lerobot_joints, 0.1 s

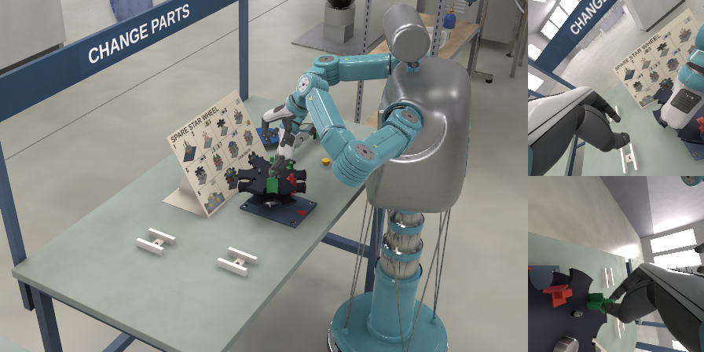R joints 87 -3 -92 85 68 -42 -20, 430 209 179, 45 16 -88, -27 96 3, 0, tips 15 37 124, 17 55 126, 6 45 62. L joints 118 77 -85 132 82 -86 55, 401 300 346, 0 0 -100, -100 0 0, 14, tips 15 -27 124, 15 -67 125, 7 -44 74. Torso joints 371. Base. Camera -26 2002 1348, 22 -81 -54, -96 -27 1
{"right_j1.pos": 87.3, "right_j2.pos": -3.1, "right_j3.pos": -92.3, "right_j4.pos": 84.5, "right_j5.pos": 68.3, "right_j6.pos": -42.2, "right_j7.pos": -20.0, "right_grip.pos": 0, "right_thumb_x.pos": 15.4, "right_thumb_y.pos": 36.5, "right_thumb_z.pos": 123.6, "right_index_x.pos": 16.6, "right_index_y.pos": 54.7, "right_index_z.pos": 126.0, "right_middle_x.pos": 6.3, "right_middle_y.pos": 45.4, "right_middle_z.pos": 62.3, "left_j1.pos": 118.4, "left_j2.pos": 76.9, "left_j3.pos": -85.5, "left_j4.pos": 132.1, "left_j5.pos": 82.0, "left_j6.pos": -85.6, "left_j7.pos": 55.4, "left_grip.pos": 14, "left_thumb_x.pos": 14.9, "left_thumb_y.pos": -26.6, "left_thumb_z.pos": 124.3, "left_index_x.pos": 15.2, "left_index_y.pos": -66.8, "left_index_z.pos": 125.4, "left_middle_x.pos": 6.7, "left_middle_y.pos": -43.5, "left_middle_z.pos": 73.7, "t1.pos": 370.7, "forward.pos": 0.0, "left.pos": 0.0, "turn_left.pos": 0.0}

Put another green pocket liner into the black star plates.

{"right_j1.pos": 86.2, "right_j2.pos": -3.1, "right_j3.pos": -92.1, "right_j4.pos": 84.3, "right_j5.pos": 67.4, "right_j6.pos": -42.3, "right_j7.pos": -20.3, "right_grip.pos": 0, "right_thumb_x.pos": 20.1, "right_thumb_y.pos": 63.6, "right_thumb_z.pos": 110.9, "right_index_x.pos": 21.9, "right_index_y.pos": 25.1, "right_index_z.pos": 110.4, "right_middle_x.pos": 6.3, "right_middle_y.pos": 45.4, "right_middle_z.pos": 62.2, "left_j1.pos": 118.3, "left_j2.pos": 77.0, "left_j3.pos": -85.5, "left_j4.pos": 132.2, "left_j5.pos": 81.9, "left_j6.pos": -85.5, "left_j7.pos": 55.4, "left_grip.pos": 14, "left_thumb_x.pos": 14.9, "left_thumb_y.pos": -26.3, "left_thumb_z.pos": 124.7, "left_index_x.pos": 14.9, "left_index_y.pos": -67.0, "left_index_z.pos": 125.7, "left_middle_x.pos": 6.6, "left_middle_y.pos": -43.6, "left_middle_z.pos": 73.9, "t1.pos": 371.3, "forward.pos": 0.0, "left.pos": 0.2, "turn_left.pos": 0.0}
